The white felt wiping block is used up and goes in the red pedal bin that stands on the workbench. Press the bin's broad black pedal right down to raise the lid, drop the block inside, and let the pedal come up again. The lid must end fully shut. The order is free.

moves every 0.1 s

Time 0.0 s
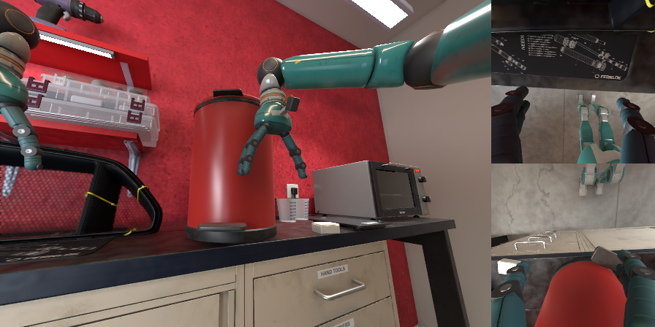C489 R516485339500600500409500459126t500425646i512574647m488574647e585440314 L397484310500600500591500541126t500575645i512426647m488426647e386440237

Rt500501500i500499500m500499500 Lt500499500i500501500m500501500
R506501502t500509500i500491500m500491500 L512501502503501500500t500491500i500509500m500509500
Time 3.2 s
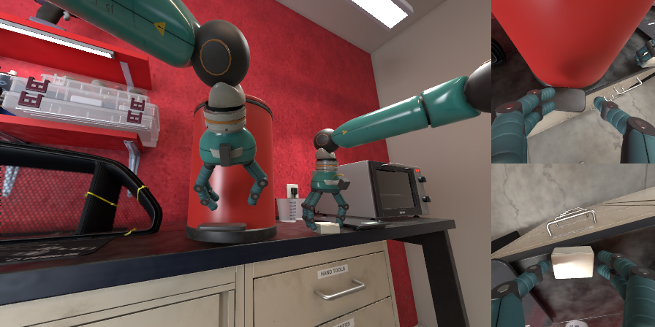C489 R558517377497599517402500481067t500458646i512542647m488542647e605455309 L493499334501572569600500499055t500539645i512467647m488467647e426435267

R499506501t500509500i500489500m500489500 Lt500488500i500513500m500513500
R500502500t500501499i500498499m500498499 Lt500488500i500513499m500513499
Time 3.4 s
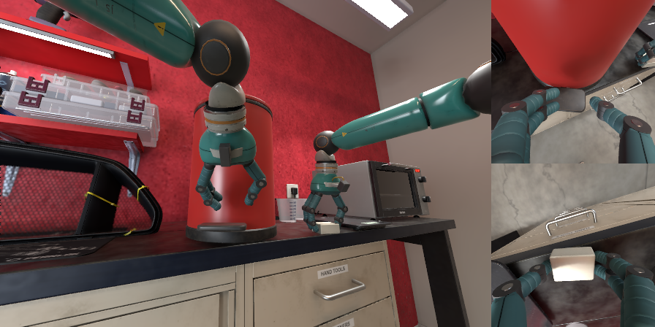C489 R558518378497599517402500481057t500463646i512537647m488537647e605456309 L493499334501572569600500499040t500531646i512474647m488474647e426435267

Rt500504499i500496499m500496499 Lt500488500i500513500m500513500
Rt500502500i500499500m500499500 Lt500488500i500506500m500506500
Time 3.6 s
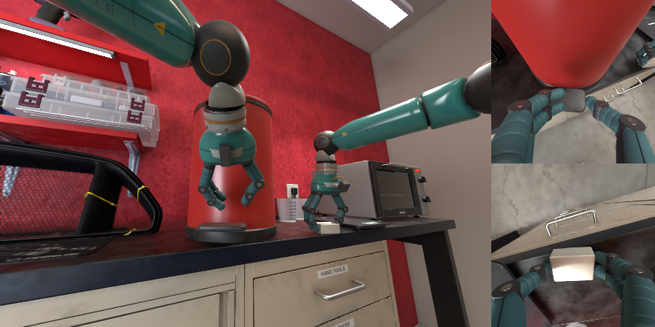C489 R558518378497599517402500481056t500463645i512536646m488536646e605456309 L493499334501572569600500499026t500525646i512481647m488481647e426435267

Rt500505499i500496500m500496500 Lt500493500i500505500m500505500
Rt500504499i500496500m500496500 Lt500497499i500504499m500504499
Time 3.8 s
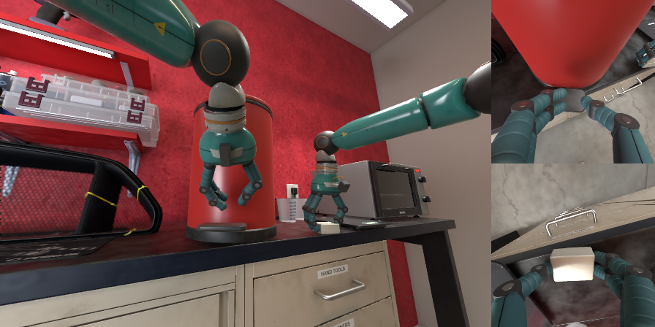C489 R558518377497599517402500481054t500464646i512535646m488536646e605456309 L493499334501572569600500499020t500520646i512482647m488482647e426435267

R500497500t500505500 L500502502t500499500i500502500m500502500
R500488500t500504500i500496500m500496500 L500507507t500498499i500502499m500502499
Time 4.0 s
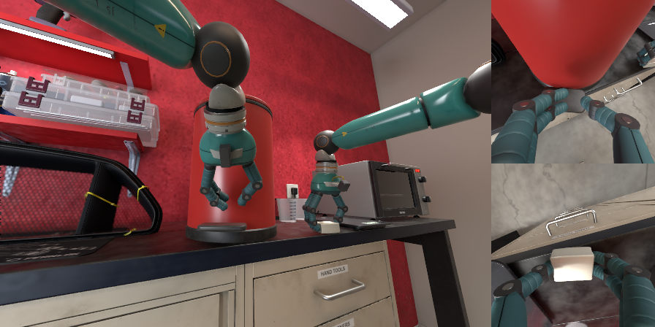C489 R558517377497599517402500481051t500466645i512534646m488534646e605455309 L493500334501572569600500499018t500520645i512485647m488485647e426435267

R499479500501499501500t500503500i500497500m500497500 L501513510t500495499i500503499m500503499
R499470500502499501500 L501517508t500500501i500499500m500499500
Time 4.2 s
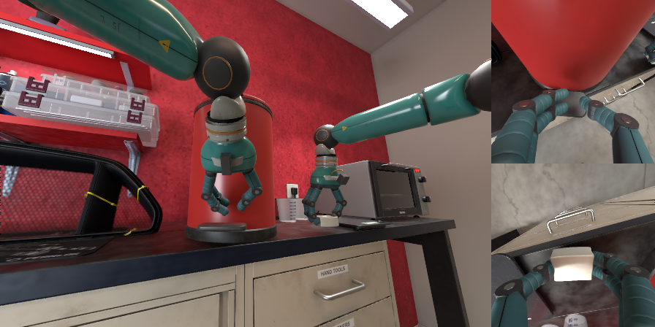C489 R558513377496598517402500480049t500467645i512533647m488533647e605455308 L493502337501572569600500499015t500518645i512485646m488485646e427437269

R500464499504498501500e503490493 L500519504t500500501i500501500m500501500
R499458498506497502500t500501500 L500519502t500500501i500498501m500498501
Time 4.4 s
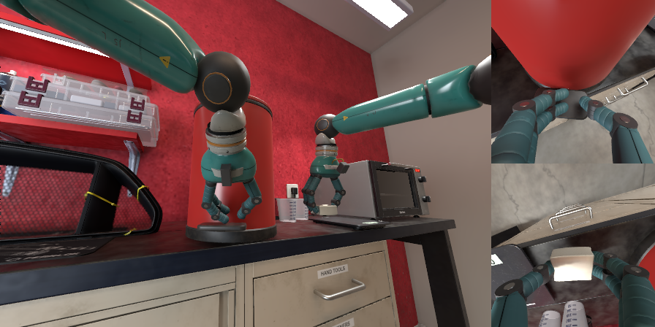C489 R558503377495598521402499478049t500467645i512533647m488533647e606453307 L493506338501572570600500499015t500518646i512485646m488486645e427440270

R498455497507496503500 L500518500
R498455498507495503500i500499500m500499500 L501523499
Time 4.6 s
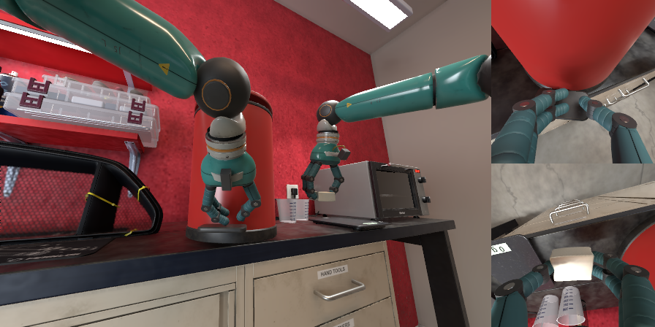C489 R557493377492596526403498475049t500466646i512533647m488533647e607451305 L493508339501571571600500499014t500517646i512485647m488487644e428441271

R499455499507495503500 L501527499
R498455499507495503500 L502527498
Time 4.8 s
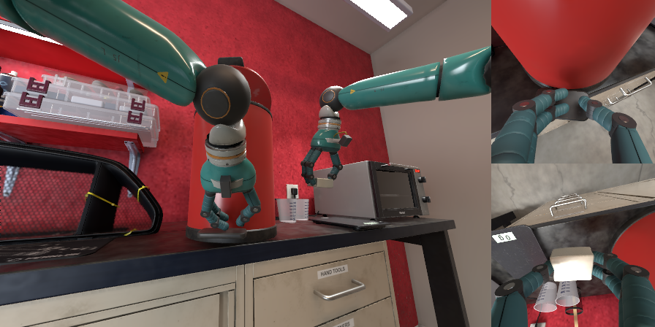C489 R557483376488594531404498471050t500466646i512533647m488533647e608450304 L493510339501571571600500499014t500517646i512484647m488487644e428442272

R498456498507496503500t500501500 L502526498
R498461498506496502500 L501524498m500497503
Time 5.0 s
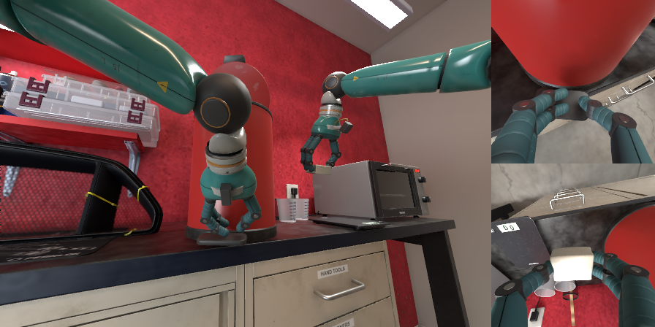C489 R556474376485592536405497468050t500466646i512533647m488533647e608449303 L493513339500571571600500499014t500517646i512484647m488487644e428444272

R498469499505497502500 L501521498m500496504
R498483500
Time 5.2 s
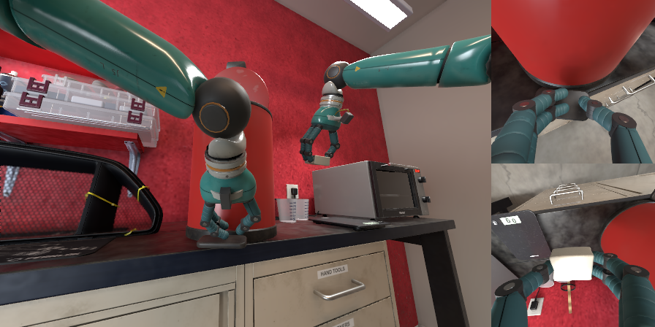C489 R556468375483591538406497466050t500466646i512533647m488533647e608448303 L493514339500570571600500499014t500517646i512484647m488487644e428445273

hold
R500501502500500500500 Lm500495505
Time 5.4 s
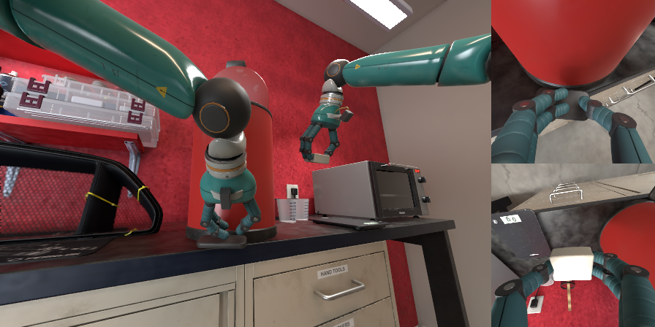C489 R555467375483591538406497466050t500466646i512533647m488533647e608448303 L493514339500570571600501499014t500517646i512484647m488487644e428445273

Lm500494505
Lm500493505
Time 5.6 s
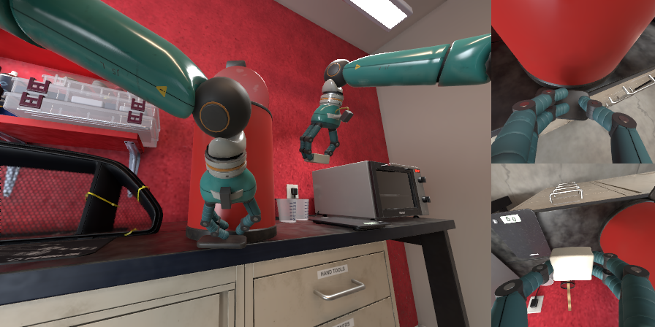C489 R555467375483591539406497466050t500466646i512533647m488533647e608448303 L493513339500570571600501499014t500517646i512484647m488487645e428445273

Lm500492506
R501496502501499500500 Lm500491506
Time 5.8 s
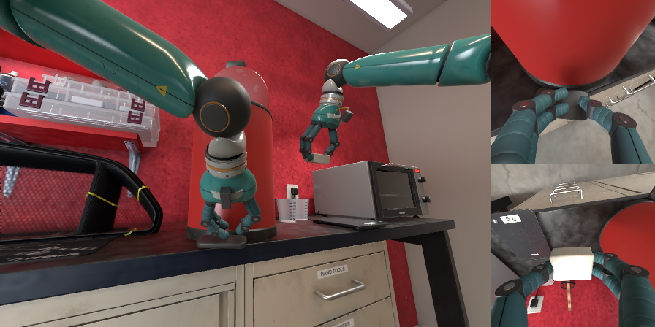C489 R555467375483591539406497466050t500466646i512533647m488533647e608448303 L493513339500570571600501499014t500517646i512484647m488487645e428445273

R502480501503498501500
R502464501504497502500 Lm500490505
